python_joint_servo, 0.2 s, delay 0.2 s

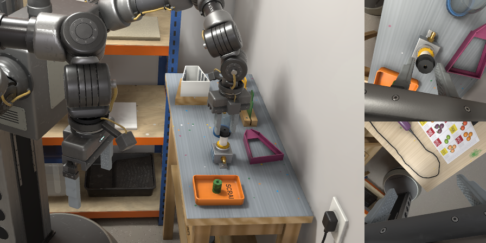R joints -20 142 25 97 -78 47 124, 452 -450 292, 0 0 -100, 0 -100 0, 110. L joints 116 8 -117 83 -70 28 -68, 573 101 107, 0 0 -100, 79 61 0, 38. Torso joints 649. Base. Camera 829 -1091 926, -26 79 -55, 93 35 7
right.servo_j([-0.341, 2.483, 0.442, 1.694, -1.353, 0.823, 2.161])
right.gripper.move(0.110)
left.servo_j([2.024, 0.136, -2.036, 1.451, -1.227, 0.492, -1.186])
left.gripper.move(0.038)
torso.move(0.649)
base.move(0.000, 0.000, 0.000)

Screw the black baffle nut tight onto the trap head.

left.servo_j([2.015, 0.140, -2.019, 1.450, -1.244, 0.480, -0.211])
